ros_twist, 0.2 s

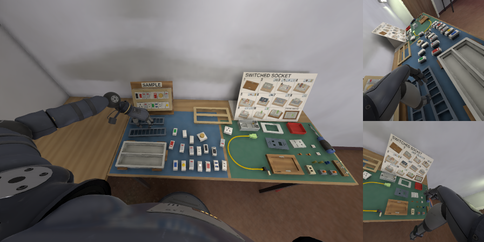R 360 -470 351, 0 0 -100, 97 -24 0, 96, tips 15 -12 123, 21 106 124, 4 106 125, -13 107 122, -28 104 102. L 463 313 76, 0 0 -100, -27 96 0, 31, tips 15 -24 124, 24 -70 125, 6 -70 125, -10 -40 66, -21 -39 60. Base. Camera 122 17 656, 59 14 -80, 23 -97 0

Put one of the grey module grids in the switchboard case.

right_twist: {linear: {x: 0.000, y: 0.000, z: 0.000}, angular: {x: 0.00, y: 0.00, z: 0.00}}
right_gripper: {position: 0.096}
right_thumb: {thumb_x: 0.000, thumb_y: 0.000, thumb_z: 0.000}
right_index: {index_x: 0.000, index_y: 0.000, index_z: 0.000}
right_middle: {middle_x: 0.000, middle_y: 0.000, middle_z: 0.000}
right_ring: {ring_x: 0.000, ring_y: 0.000, ring_z: 0.000}
right_little: {little_x: 0.000, little_y: 0.000, little_z: 0.000}
left_twist: {linear: {x: 0.002, y: -0.005, z: -0.057}, angular: {x: 0.00, y: 0.00, z: 0.00}}
left_gripper: {position: 0.031}
left_thumb: {thumb_x: 0.000, thumb_y: 0.000, thumb_z: 0.000}
left_index: {index_x: 0.000, index_y: 0.000, index_z: 0.000}
left_middle: {middle_x: 0.000, middle_y: 0.000, middle_z: 0.000}
left_ring: {ring_x: 0.000, ring_y: 0.000, ring_z: 0.000}
left_little: {little_x: 0.000, little_y: 0.000, little_z: 0.000}
cmd_vel: {linear: {x: 0.000, y: 0.000}, angular: {z: 0.00}}
